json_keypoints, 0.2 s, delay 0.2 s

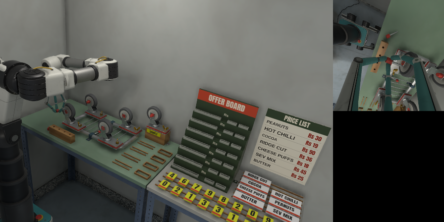R 374 81 157, 8 -1 -100, 99 -12 8, 14, tips 0 -12 198, 12 7 198, -13 7 199. Base. Camera -636 -1120 981, 81 39 -45, 49 -86 13
{"arm": {"points": [364.5, 82.2, 277.0, 357.2, 83.3, 155.9, 391.3, 79.1, 158.8], "thumb": [0.0, -11.9, 197.7], "index": [12.1, 7.2, 198.3], "middle": [-13.4, 6.7, 199.4]}, "base": [0.0, 0.0, 0.000]}

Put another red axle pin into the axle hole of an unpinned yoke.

{"arm": {"points": [362.4, 81.6, 247.2, 362.1, 82.3, 126.7, 382.1, 79.6, 128.4], "thumb": [0.0, -5.3, 195.3], "index": [-0.1, 3.1, 193.7], "middle": [2.4, 0.3, 193.4]}, "base": [-0.1, 0.0, 0.000]}
